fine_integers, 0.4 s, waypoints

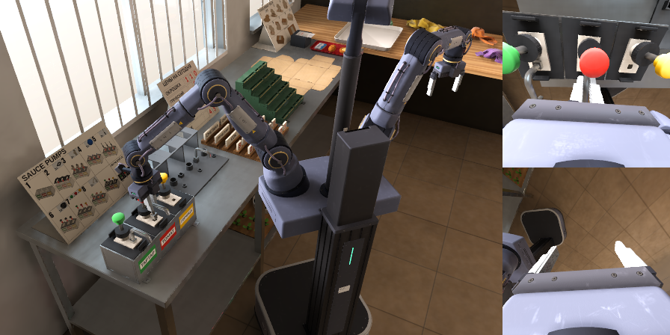R 181 -566 377, 0 0 -100, 0 -100 0, 110. L 45 638 204, 0 -10 -100, 69 -72 7, 11. Base. Camera -1102 655 1232, 75 -24 -62, -30 -95 0
18143,-56629,37700,-31407,-2,18,11000,4461,63846,20430,28345,11276,-495,1103,0,0,0

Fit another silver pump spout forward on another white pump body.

18165,-56673,37681,-31405,-1,14,11000,4608,64155,19746,28341,11276,-499,2,-8,3,7
